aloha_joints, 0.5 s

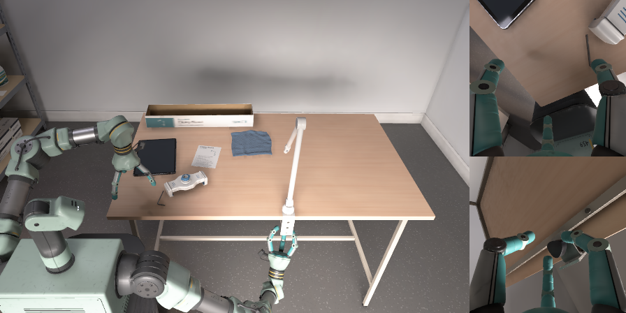R joints -8 49 -5 58 25 96 -23, 386 -652 618, 64 -19 74, -71 22 67, 50, tips 0 -33 147, 28 17 146, -29 17 146. L joints 116 2 -89 80 -104 118 -50, 447 -71 816, 0 0 -100, 0 -100 0, 142, tips 0 82 147, 71 -41 147, -71 -41 147. Torso joints 25. Camera -525 -430 1712, 78 -2 -62, -1 -100 1
[2.032, 0.028, -1.560, 1.392, -1.813, 2.057, -0.874, 1.00, 0.000, 0.082, 0.147, 0.071, -0.041, 0.147, -0.071, -0.041, 0.147, -0.144, 0.852, -0.095, 1.014, 0.434, 1.676, -0.404, 0.35, 0.000, -0.033, 0.147, 0.028, 0.017, 0.146, -0.029, 0.017, 0.146, 0.025]

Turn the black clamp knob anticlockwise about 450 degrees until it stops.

[2.033, 0.027, -1.560, 1.390, -1.813, 2.057, -0.875, 1.00, 0.000, 0.082, 0.147, 0.071, -0.041, 0.147, -0.071, -0.041, 0.147, 0.125, 0.450, 0.270, 1.068, 0.462, 1.602, -1.344, 0.35, 0.000, -0.033, 0.147, 0.029, 0.017, 0.146, -0.029, 0.017, 0.147, 0.025]
